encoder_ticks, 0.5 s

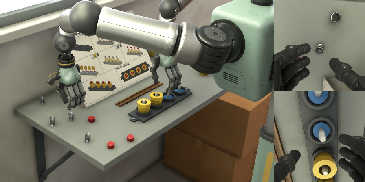R joints 104 13 -112 111 -68 8 7, 421 -17 85, -4 0 -100, -100 0 4, 63, tips 0 -40 145, 23 38 146, 0 40 146, -23 39 146. L joints 108 39 -128 83 -68 19 -47, 581 330 79, -6 0 -100, 100 1 -6, 31, tips 0 25 145, 23 -23 146, 0 -23 147, -23 -23 147. Torso joints 690. Base. Camera -557 1239 942, 58 -65 -49, -73 -68 3
3232,2192,779,3315,1276,2143,2131,63,0,-40,145,23,38,146,0,40,146,-23,39,146,3272,2494,595,2992,1279,2259,1511,31,0,25,145,23,-23,146,0,-23,147,-23,-23,147,690,0,0,2048

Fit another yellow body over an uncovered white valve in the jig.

3269,2410,725,3414,1272,2116,1998,63,0,-42,145,23,39,146,0,40,147,-23,39,146,3270,2494,594,2991,1280,2258,1511,30,0,25,145,23,-23,146,0,-23,147,-23,-23,147,691,0,0,2048
